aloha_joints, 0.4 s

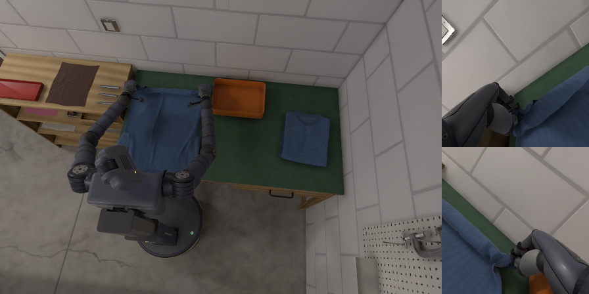R joints 44 17 -24 54 36 -26 -8, 789 -224 839, 47 10 -88, 86 19 48, 0, tips 15 44 123, 23 51 126, 3 48 126, -12 47 122, -27 49 110. L joints 52 24 -57 57 3 -30 58, 789 208 837, 48 0 -88, -88 0 -48, 0, tips 17 -37 122, 22 -48 125, 4 -43 124, -13 -47 121, -28 -49 109. Torso joints 687. Base. Camera -191 -409 2361, 36 2 -93, 7 -100 0
[0.915, 0.413, -1.000, 0.999, 0.048, -0.528, 1.015, 0.00, 0.017, -0.037, 0.122, 0.022, -0.048, 0.125, 0.004, -0.043, 0.124, -0.013, -0.047, 0.121, -0.028, -0.049, 0.109, 0.760, 0.291, -0.420, 0.937, 0.620, -0.455, -0.148, 0.00, 0.015, 0.044, 0.123, 0.023, 0.051, 0.126, 0.003, 0.048, 0.126, -0.012, 0.047, 0.122, -0.027, 0.049, 0.110, 0.687, 0.000, 0.000, 0.000]

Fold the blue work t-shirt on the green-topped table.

[0.918, 0.388, -0.976, 0.919, -0.026, -0.406, 1.031, 0.00, 0.021, -0.073, 0.101, 0.017, -0.023, 0.111, 0.006, -0.035, 0.118, -0.013, -0.047, 0.121, -0.028, -0.049, 0.109, 0.813, 0.299, -0.490, 0.833, 0.831, -0.345, -0.302, 0.00, 0.022, 0.083, 0.097, 0.017, 0.023, 0.110, 0.006, 0.035, 0.118, -0.012, 0.047, 0.122, -0.028, 0.050, 0.110, 0.687, 0.000, 0.000, 0.000]
